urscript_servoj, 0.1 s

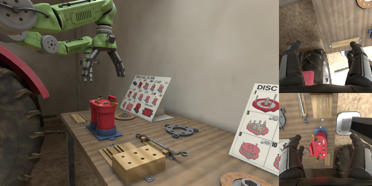R joints -15 -31 95 52 114 155 -51, 439 -97 1091, 0 0 -100, -100 -1 0, 126, tips 18 -74 147, 18 74 147, -18 74 146, -18 -74 147. L joints 30 16 48 42 51 -136 97, 529 458 1031, 0 0 -100, -24 -97 0, 126, tips 19 74 147, 18 -74 147, -18 -74 147, -18 74 147. Torso joints 845. Base. Camera 195 -734 1109, 54 83 -14, 84 -54 2
servoj([-0.2702, -0.5470, 1.6590, 0.9013, 1.9864, 2.7083, -0.8906]) # right
rq_move(0) # right
set_thumb([0.018, -0.074, 0.147]) # right
set_index([0.018, 0.074, 0.147]) # right
set_middle([-0.018, 0.074, 0.146]) # right
set_ring([-0.018, -0.074, 0.147]) # right
servoj([0.5274, 0.2853, 0.8463, 0.7333, 0.8970, -2.3804, 1.7010]) # left
rq_move(0) # left
set_thumb([0.019, 0.074, 0.147]) # left
set_index([0.018, -0.074, 0.147]) # left
set_middle([-0.018, -0.074, 0.147]) # left
set_ring([-0.018, 0.074, 0.147]) # left
set_torso([0.845])
set_base([0.000, 0.000, 0.0000])

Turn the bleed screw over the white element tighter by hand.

halt
